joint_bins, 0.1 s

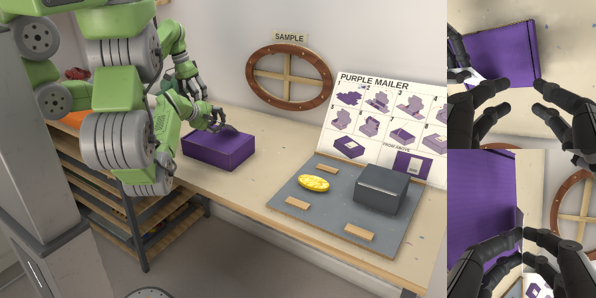R joints -36 -47 70 79 -15 -67 60, 514 -24 150, 82 2 -58, 58 2 82, 0, tips 19 -3 146, 18 8 146, -18 7 146, -18 -5 145. L joints -5 -4 69 54 73 -147 -29, 545 103 195, 10 -22 -97, 18 96 -20, 28, tips 18 22 147, 18 -22 147, -18 -22 147, -18 22 147. Torso joints 757. Base. Camera -288 -741 682, 65 56 -51, 63 -78 -7

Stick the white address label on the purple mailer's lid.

126 127 125 128 125 130 131 0 128 128 128 128 128 128 128 128 128 128 128 128 121 143 113 127 117 136 115 56 128 128 128 128 128 128 128 128 128 128 128 128 128 128 128 128
